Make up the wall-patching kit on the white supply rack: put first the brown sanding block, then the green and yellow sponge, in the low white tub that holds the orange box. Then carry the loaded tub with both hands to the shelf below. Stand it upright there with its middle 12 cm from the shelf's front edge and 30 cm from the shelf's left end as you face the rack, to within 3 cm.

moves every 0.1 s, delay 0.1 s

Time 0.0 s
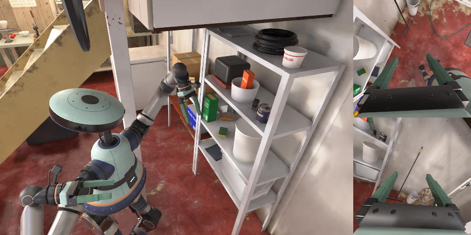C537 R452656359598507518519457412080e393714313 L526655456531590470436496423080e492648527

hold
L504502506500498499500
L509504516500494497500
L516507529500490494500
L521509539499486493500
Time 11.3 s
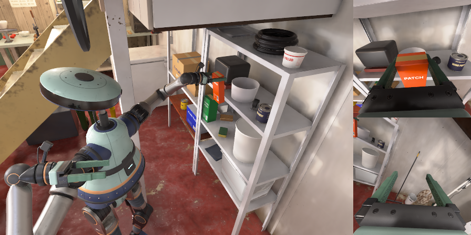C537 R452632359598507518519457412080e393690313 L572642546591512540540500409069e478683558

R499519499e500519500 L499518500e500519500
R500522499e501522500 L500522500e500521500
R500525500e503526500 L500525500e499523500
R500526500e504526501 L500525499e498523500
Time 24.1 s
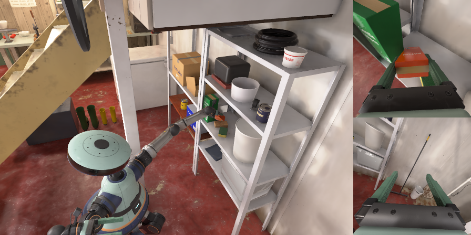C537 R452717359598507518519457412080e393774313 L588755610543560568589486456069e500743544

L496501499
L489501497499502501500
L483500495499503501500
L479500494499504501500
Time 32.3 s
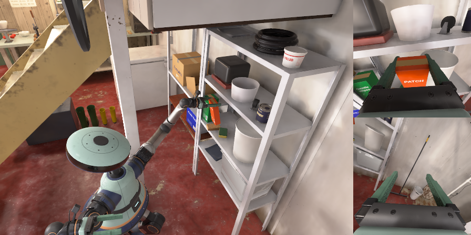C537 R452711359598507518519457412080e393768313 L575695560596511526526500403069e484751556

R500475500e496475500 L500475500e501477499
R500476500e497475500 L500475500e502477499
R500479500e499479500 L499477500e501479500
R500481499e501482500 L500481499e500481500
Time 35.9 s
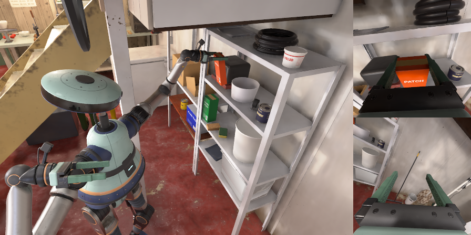C537 R452632359598507518519457412080e392690313 L575616560596511526526500403069e485673556

R500494499e502494500 L500493500e499494500
L500497500
hold
hold
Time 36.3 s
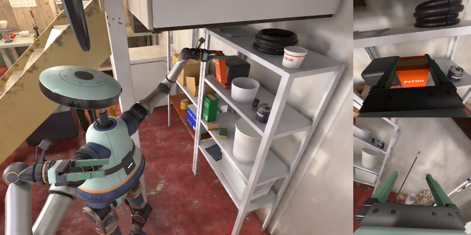C537 R452630359598507518519457412080e394687313 L575614560596511526526500403069e484670556

R500499500
hold
L501499500500500499500
L508499500501501496500
L518500500502502493500
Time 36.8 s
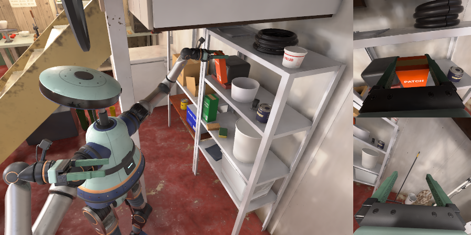C537 R452630359598507518519457412080e393687313 L576613560596510526526500403069e484670556

L529501502503503490500
L538501503503504489500
L540501504502504492500
L537501504501503496500
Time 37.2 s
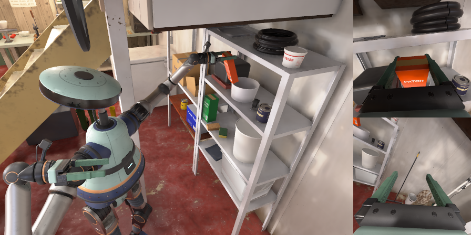C537 R452629359598507518519457412080e393687313 L588614561597496522522500402069e484671556

L533505504501502499500
L529511504501502500500
L522519502
L515523501
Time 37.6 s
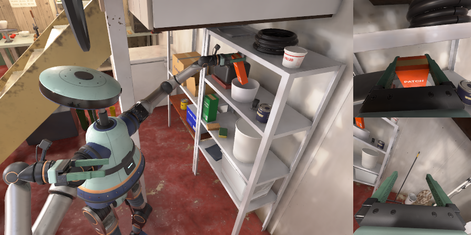C537 R452630359598507518519457412080e393687313 L604618563598493518518500402069e488667554

L513525501499500502500
L514524500499500504500
L515521498499500506500
L516520499499500507500
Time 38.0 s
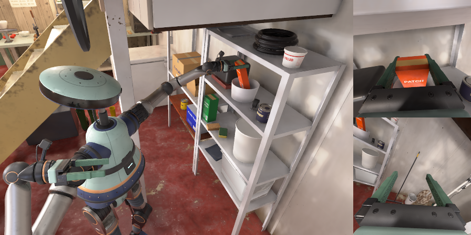C537 R452629359598507518519457412080e393687313 L609628564598496518518500402069e489667553

L515519499499500508500
L515519499499500508500e511489492
L514516499499500508500e509486492
L513512499498500507500e512488490
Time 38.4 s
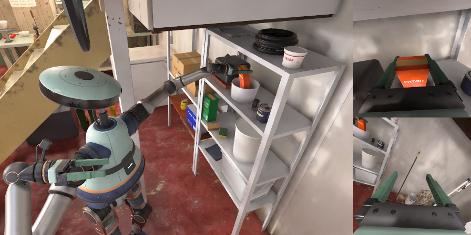C537 R452629359598507518519457412080e393687313 L617638563598509518518500402069e493664551

L511509499498500507500e511490489
L509508499499499506500e512490490
L508505499500499506500
L508505499500500506500
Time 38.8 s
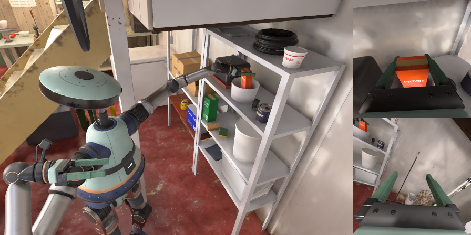C537 R452629359598507518519457412080e393687313 L622642563596520518518500402069e498659546

L508504499499500505500
L506504499499500504500
L503502499499500503500
hold
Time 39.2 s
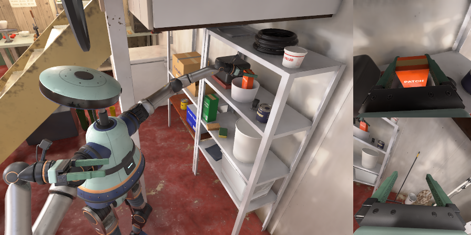C537 R452629359598507518519457412080e393687313 L625645562595527517518500402069e502655541

hold
hold
L500499500
L500500500500500500511
hold
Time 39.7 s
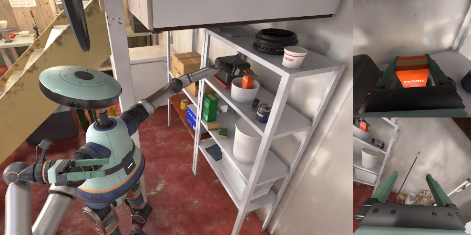C537 R452629359598507518519457412080e393687313 L626645562595528517518500402069e503654540

hold
hold
hold
hold
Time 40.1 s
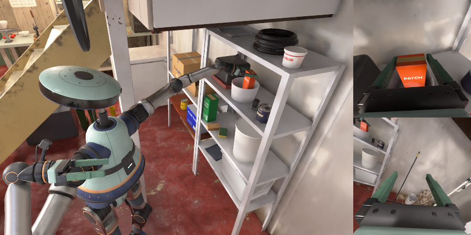C537 R452629359598507518519457412080e393687313 L626645562595528517518500402080e503654540

hold
hold
L498500500
L489500498
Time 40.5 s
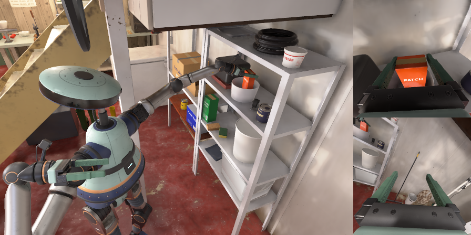C537 R452629359598507518519457412080e393687313 L625645562595528517518500402080e503654540

L478500495
L469501494
L465502494
L463506494499499501500
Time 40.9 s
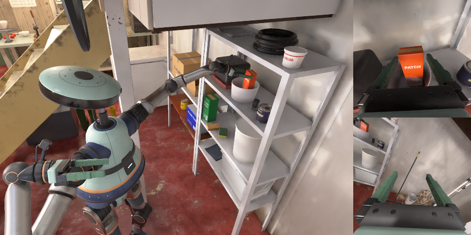C537 R452629359598507518519457412080e393687313 L615645560595528518518500402080e496660548

L461512494499498503500
L459521495498496506500
L458529496497493508500
L457533496497492509500
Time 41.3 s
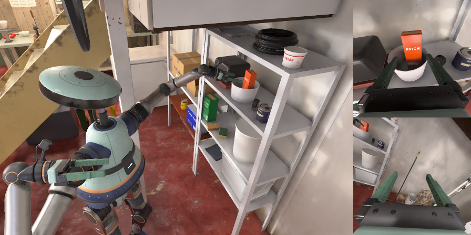C537 R452629359598507518519457412080e393687313 L597652558592533522523499403080e485671556

L457535496497492510500e481524506
L457535497497493511500e483523504
L460532497497493510500e486519502
L467527497498494508500
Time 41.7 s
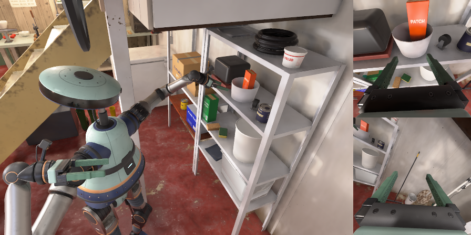C537 R452629359598507518519457412080e393687313 L581665557585545529533499406080e476682559

L478519498498496506500
L488511499
hold
hold
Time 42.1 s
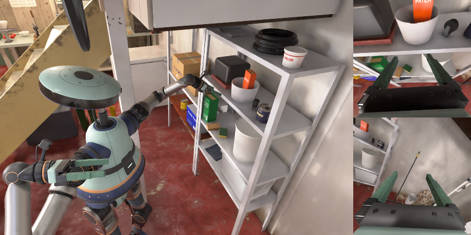C537 R452629359598507518519457412080e394687313 L570673556578552534539500408080e472687559

hold
R500501500 L500501500
R500505500e499505500 L500505500e501504500
R500511500e499511500 L500511500e502511500
R500516500e499516500 L501516500e502516500
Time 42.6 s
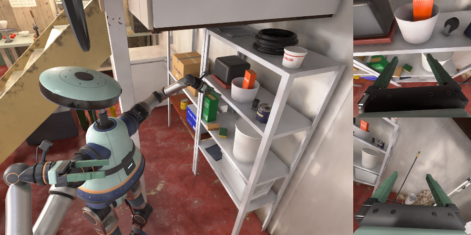C537 R452631359598507518519457412080e394688313 L570675556578553533539500408080e472687559

R500520500e500520500 L501520500e501519500
R500524500e502525501 L500524500e499523500
R500526500e505526501 L499526500e498523500
R500524500e503524500 L500524500e499521500
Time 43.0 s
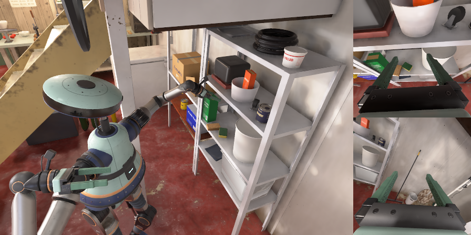C537 R452641359598507518519457412080e394697313 L570685556578553533539500408080e472696559

R500522500e500522500 L500523500e500521500
R500521500e499520500 L500520500e501520500
R500521500e499520500 L500520500e501520500
R500522500e500522500 L500523500e500522500
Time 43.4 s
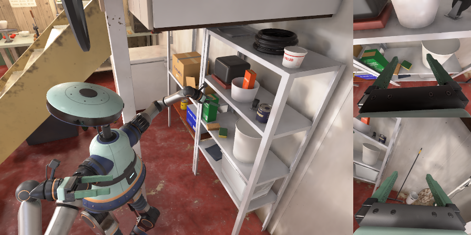C537 R452650359598507518519457412080e395708313 L570694556578553533539500408080e471706559

R500521500e499521500 L500522500e501522500
R500521500e500521500 L500521500e501521500
R500521500e500521500 L500521500e501521500
R500522500e500522500 L500522500e500522500
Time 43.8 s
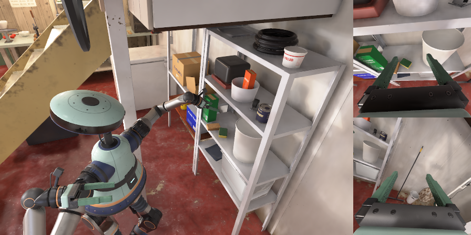C537 R452661359598507518519457412080e395717313 L570704556578553533539500408080e471715559

R500522500e500522500 L500522500e500522500
R500521500e499521500 L500521500e501521500
R500521500e500521500 L500521500e500521500
R500521500e500521500 L500521500e500521500
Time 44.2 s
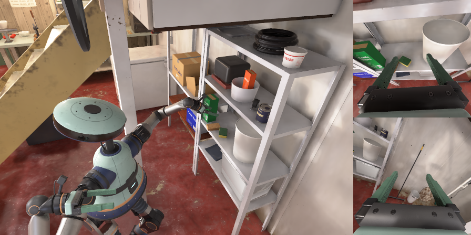C537 R452670359598507518519457412080e395727313 L570714556578553533539500408080e471725559

R500519500e498519500 L500519500e501520500
R500515500e494515499 L500515500e503518500
R500509500e495509499 L500509500e503512500
R500503500e498504500 Le502505500
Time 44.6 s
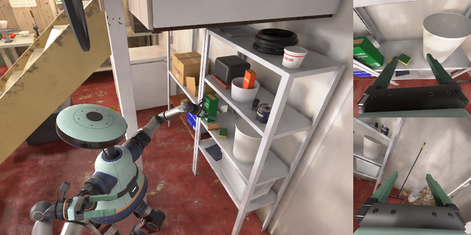C537 R452678359598507518519457412080e394735313 L570722556578553533539500408080e472734559

hold
hold
hold
R500501500
L499502501
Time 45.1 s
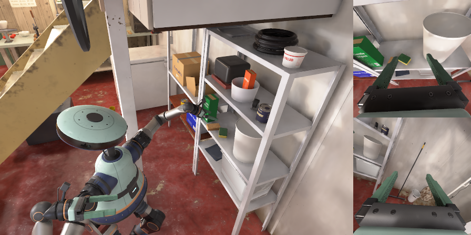C537 R452678359598507518519457412080e393736313 L570722556578553533539500408080e472735559

L499509508500501501500
L499518516500502501500
L498527525500503502500
L497534531499504503500e480520499
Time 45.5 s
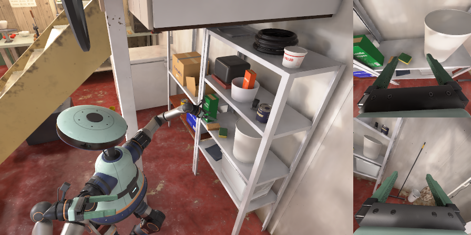C537 R452678359598507518519457412080e393736313 L570724558578553533538500408080e469738559

L497537533499504503500e481521497
L497539534499504502500e481517497
L497539535500505502500e483514497
L496538534500505503500e488511497
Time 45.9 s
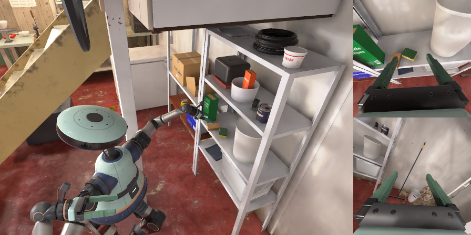C537 R452678359598507518519457412080e393736313 L568741573578557527532500405080e461746558

L497538534499504503500e492509497
L497538534499504503500e496506498
L496538534499505503500e499504498
L496538534500505502500e503502499
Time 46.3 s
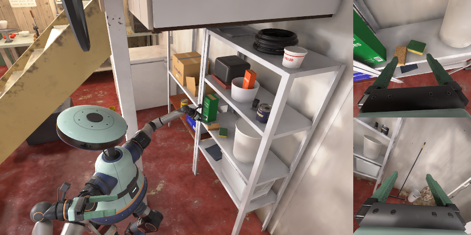C537 R452678359598507518519457412080e393736313 L567758589577561520525501403080e457749557

L497538534500504502500e507501499
L497534532500504503500e512499499
L498526524500503502500
L498519517500502501500
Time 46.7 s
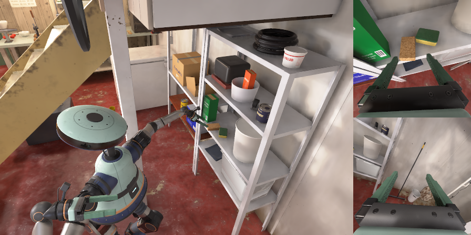C537 R452678359598507518519457412080e393736313 L566774603576563514518500402080e461750557

L498510509
hold
L500500500
hold
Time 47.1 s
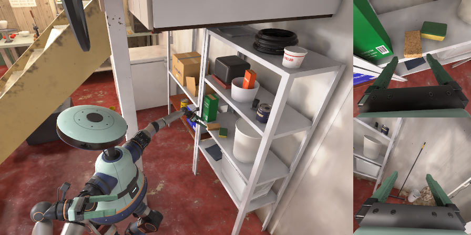C537 R452678359598507518519457412080e393736313 L565779608576564513516500401080e463749557

L501501500
L507505501500501501500
L513510501
L516512501500501500500
